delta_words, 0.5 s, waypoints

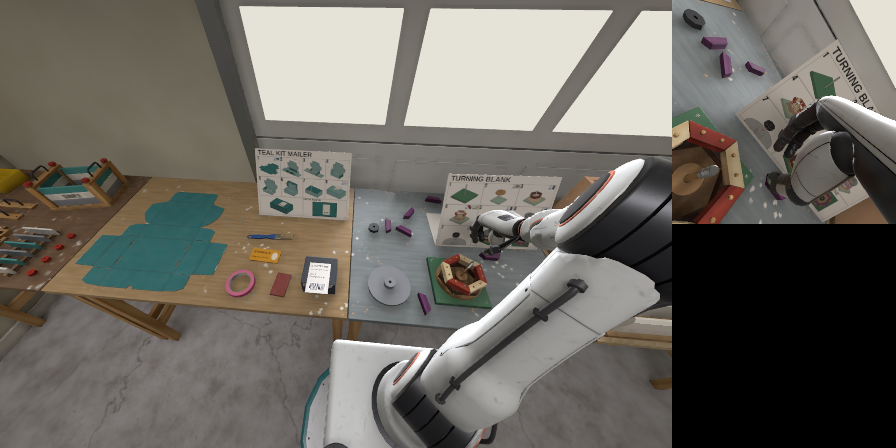R 531 671 482, 23 97 5, -16 -1 99, 33, tips 21 39 176, 34 93 178, 9 94 178, -14 58 92, -30 56 84. Base. Camera 799, 0 76 65, 100 0 0

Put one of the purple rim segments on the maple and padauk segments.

R right 88 down 64 away 26 cw 14 tipright 3 open 1t500500500i500500500m500499500r500499502l500499501 B500500500
